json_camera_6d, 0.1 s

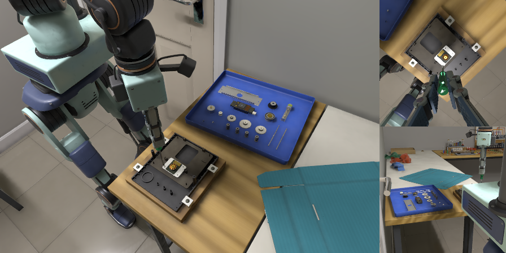R -73 18 548, 7 66 75, 36 69 -63, 16. Base. Camera 585, -6 -65 -75
{"arm": {"position": [-0.073, 0.018, 0.548], "rotation": [0.931, -0.311, 0.192, 0.359, 0.685, -0.634], "gripper": 0.016}, "base": [0.000, 0.000, 0.000]}

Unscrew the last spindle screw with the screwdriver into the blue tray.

{"arm": {"position": [-0.072, 0.017, 0.546], "rotation": [0.998, -0.025, -0.066, -0.024, 0.757, -0.653], "gripper": 0.000}, "base": [0.000, 0.000, 0.000]}
